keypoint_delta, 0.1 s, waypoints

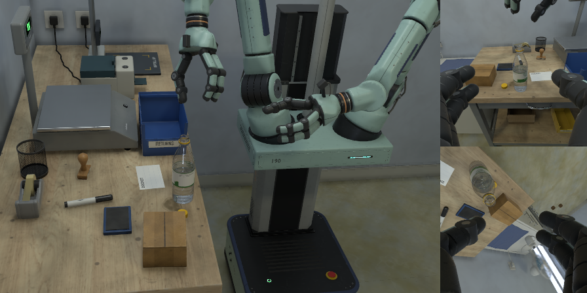R -25 633 1290, 5 84 -53, 75 -39 -54, 76, tips 0 -53 177, 15 46 178, -15 46 178. L 198 705 1297, -95 24 -21, -21 0 98, 110, tips 0 67 176, 15 -66 178, -15 -66 178. Camera 965, 3 52 85, 100 -6 0

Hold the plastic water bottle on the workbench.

R513540389440462473474554561t500505500i500500500m500500500 L391559486499498492500498502t500500500i500500500m500500500
